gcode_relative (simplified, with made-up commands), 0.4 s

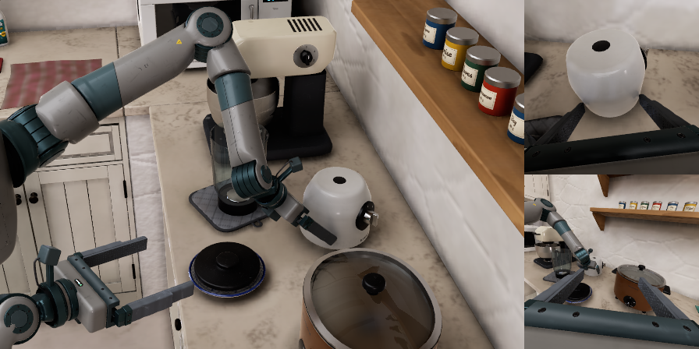R 525 99 312, 29 94 -17, 96 -29 0, 128. L 524 630 52, 27 62 -74, 91 -41 0, 128. Camera 1136 -561 1129, -44 69 -58, 83 55 2

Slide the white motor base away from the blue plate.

T1 G91 G1 X0.0 Y-0.1 Z0.0
T2 G91 G1 X-1.1 Y25.4 Z0.6 A-0.3 B0.3 C1.9 S127.3
